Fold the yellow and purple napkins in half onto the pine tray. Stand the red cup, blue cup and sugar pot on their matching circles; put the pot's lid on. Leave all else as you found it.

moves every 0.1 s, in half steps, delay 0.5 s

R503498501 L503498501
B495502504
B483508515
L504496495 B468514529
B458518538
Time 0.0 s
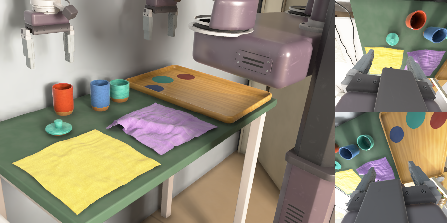C524 R497566544501600500573500568094e541459522 L429571470501600500573500569094e471461453

B457518539
R504496494 B464516532
B478510520
hold
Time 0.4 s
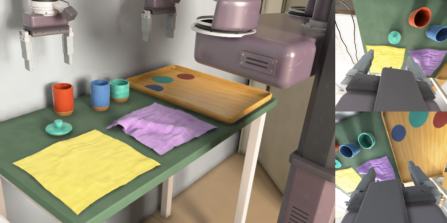C524 R496567539501600499571500570094e541459519 L430571464501600499571500571094e472461449

hold
L496502511
hold
hold
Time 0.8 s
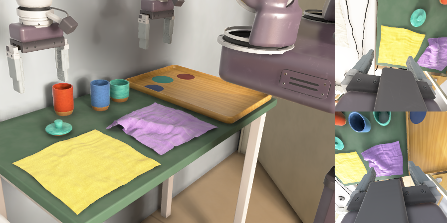C524 R495565509501600501564499577094e541459496 L437570427501600501563499578094e481461418

R506494490
hold
hold
hold
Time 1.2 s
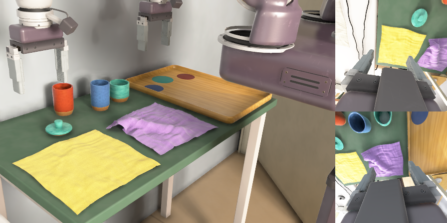C524 R494567513501600499564500577094e541460496 L436571431501600499563500578094e481461418

hold
R502502490500494500460 L504502495500506500460
R498510479500486500460 L505508493500514500460
R492524462500472500464 L505520488500528500460
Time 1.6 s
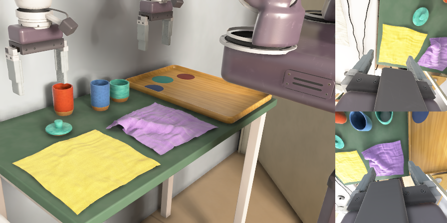C524 R494566511501600500563500577094e541459495 L437571429501600500563499578094e481461418

R484534447500460500500 L506530486500542500488
R482544433500450500500 L508538480500554500500
R480548425498442501500 L509542478501560502500
R480550421499440503500 L511544477501562502500
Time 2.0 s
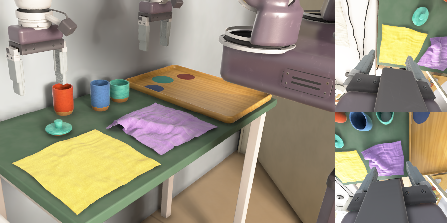C524 R494567510501600500560500580054e540460495 L437572429501600500567499575058e480461418

R479550419499440503500 L511542477500562500500
R479550419498440501500 L511544477498564501500
R479552419498438501500 L511544477498564501500
R477552420498438501500 L509544478501562502500
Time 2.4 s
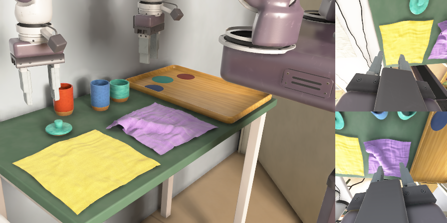C524 R490575499502600500535499594046e536464490 L437579426502600500586499551046e478464417

R476552418499440503500 L509544478501562502500
R478552417499440503500 L511546477500562500500
R478552417498440501500 L511544477500562500500
R480546425498446501500 L510538479500558500500
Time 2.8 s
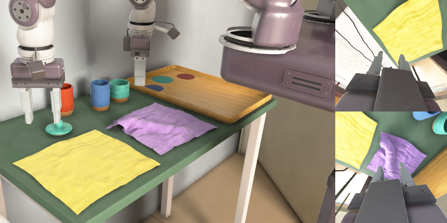C524 R485587480502600500486500599046e528476478 L439590420501600499600499502046e474472414

R483540435499454503500 L509534482499550503500
R487528453499466503500 L506524486499536503500
R493516472498480501500 L505512493500522500500
R498506487498490501500 L504504498500510500500
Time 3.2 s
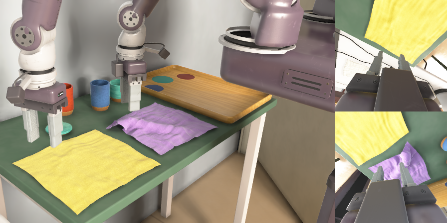C524 R480597465501600500450500587046e525485470 L441598416502600500593498464046e471477412

hold
hold
L502496499
hold
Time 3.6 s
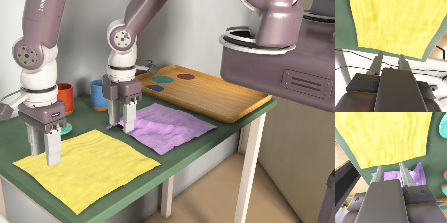C524 R477605453501600500427501568046e523496462 L442605412501600500577499436046e469483410

hold
R503496501 L504496500
hold
R504496500 L504496500
hold
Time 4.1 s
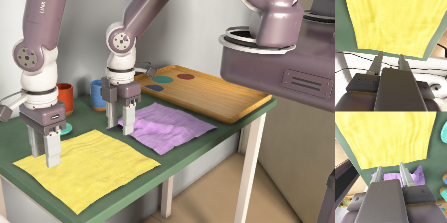C524 R476606452501600500425501566046e523498461 L442606412501600500575499434046e469484410

hold
hold
R503506501 L504506500
R505518502 L506518499
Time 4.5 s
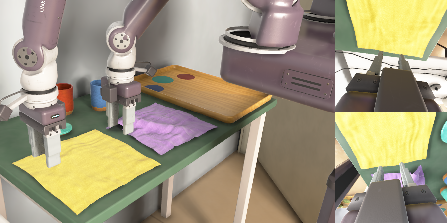C524 R477606452501600500425501566046e523497461 L442605412501600500575499434046e469483410

R507534501501498502500 L511534499500498500500
R509548500 L513546498
R509550500500498500500 L513550498501498502500
R507544501500498500500 L508544498501498502500
R505534502 L506534499
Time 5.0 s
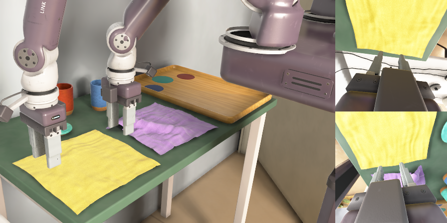C524 R477607452501600500425501566046e523497461 L442606412501600500575499434046e469484410

R504524500 L503524501
R504516500 L503514501
R503510501 L503510501
hold
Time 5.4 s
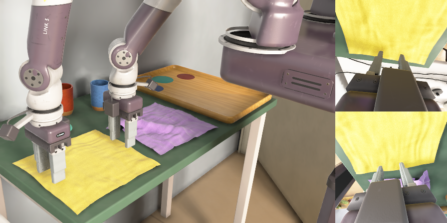C524 R478616452501600500424501565046e523505461 L444616412501600500576499435046e467491410

L503512501500500500500
hold
hold
R503508501500500500490 L503506501502500499490
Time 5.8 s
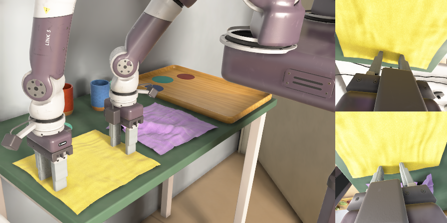C524 R478620452500600500424500565046e523510461 L444620411501600500577500436046e467496410

R503504501500500500490 L503504501500500500490
R503506501498500501490 L503504501500500500490
R503506501498500501490 L503506501500500500490
R504506500500500500490 L503504501500500500490
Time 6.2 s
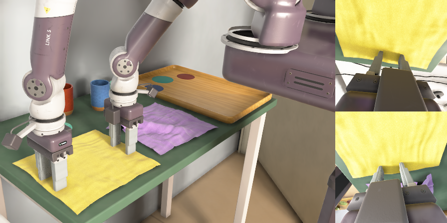C524 R478620452501600500424500565046e523511461 L444620411500600499577499436046e467496410

R504504500500500500490 L503502501500500500490
R504504500500500500490 L503502501502500499490
R504504500500500500491 L503502501500500500492
R504504500500500500492 L503502501500500500492
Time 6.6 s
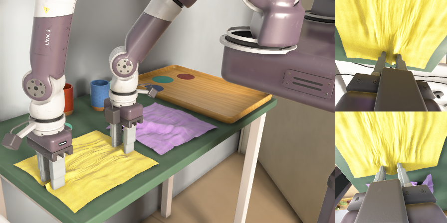C524 R478620452500600500424501565027e523510461 L444620411501600500577499436027e467496410

R504504500500500500495
R504504500500500500495 L501502502500500500495
hold
hold
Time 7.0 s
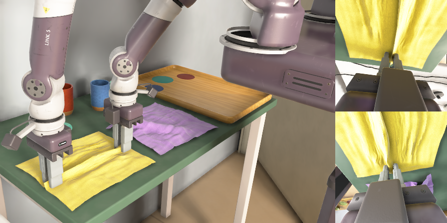C524 R478620452500600500424500565010e523510461 L444620411501600500577499436008e467496410

R504496503 L501494502
R505484502 L500484500
R505460502 L500458500
R505434502 L502432499
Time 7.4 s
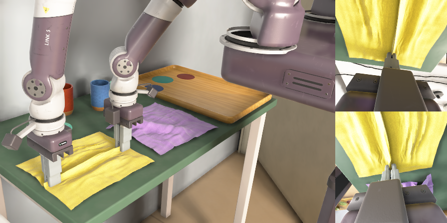C524 R478620452500600500424500564007e523510461 L445620411501600499577499436002e467496410

R505410502 L504408498
R506398504 L504396500
R511396508 L510396506
R521406519 L520404517
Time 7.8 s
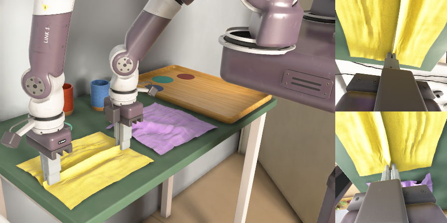C524 R478618452500600500424500564006e523508461 L444618412501600500577499436002e467495410

R541430537 L539428536
R560456557 L559452555
R576476571 L576474569
R585486578 L585484578502500499500
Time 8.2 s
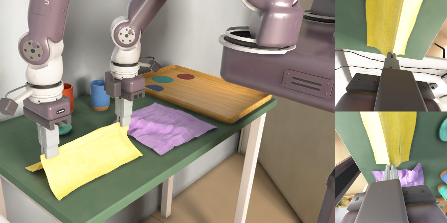C524 R479597453500600500424500565002e525488462 L445597412500600500577500436002e473475409

R588492581 L588490581
R590492580 L590490580
R588492581501498497500 L590490580
R588492581 L591490582
